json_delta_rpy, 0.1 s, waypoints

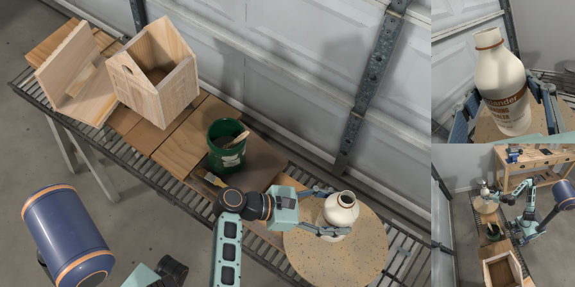R 427 -264 206, 60 -75 -28, -78 -62 -1, 80. Camera -128 -347 1358, 40 33 -86, 60 -80 -3

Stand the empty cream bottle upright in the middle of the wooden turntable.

{"arm": {"position": {"x": 2.8, "y": -9.6, "z": -43.1}, "rotation": {"roll": -2.0, "pitch": -0.1, "yaw": -0.8}, "grip": 0.53}}
